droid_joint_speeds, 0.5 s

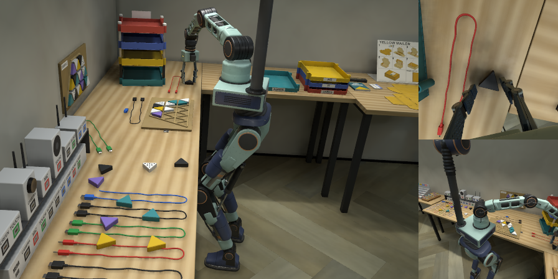R joints 53 73 -11 48 12 60 -13, 392 -565 31, 0 0 -100, -75 -66 0, 64. Torso joints 360. Base. Camera -204 1808 788, 16 -89 -43, -97 -21 7

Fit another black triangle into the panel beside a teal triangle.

[0.00, -0.01, 0.00, 0.02, 0.00, -0.03, -0.01, 0.69, 0.000, 0.000, 0.000, 0.000]
